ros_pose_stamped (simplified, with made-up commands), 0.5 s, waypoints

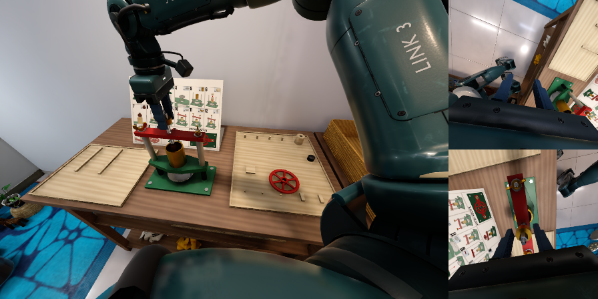R 494 -34 253, 0 -1 -100, -88 47 -1, 41. L 326 271 301, 0 0 -100, 91 -41 0, 42. Base. Head -24 42. Camera 106 -34 465, 68 -30 -67, -41 -91 0
right_pose: {position: {x: 0.4945, y: -0.0341, z: 0.2533}, orientation: {x: 0.514, y: -0.858, z: 0.005, w: 0.003}}
right_gripper: {position: 0.0409}
left_pose: {position: {x: 0.3262, y: 0.2706, z: 0.3008}, orientation: {x: 0.840, y: 0.543, z: 0.001, w: 0.001}}
left_gripper: {position: 0.0417}
base: {forward: 0.0000, left: 0.0000, turn_left: 0.000}
head: {pan: -0.417, tilt: 0.732}

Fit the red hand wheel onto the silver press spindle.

right_pose: {position: {x: 0.4944, y: -0.0584, z: 0.2901}, orientation: {x: 0.544, y: -0.839, z: 0.006, w: 0.003}}
right_gripper: {position: 0.0439}
left_pose: {position: {x: 0.3259, y: 0.2708, z: 0.3009}, orientation: {x: 0.840, y: 0.543, z: 0.001, w: 0.001}}
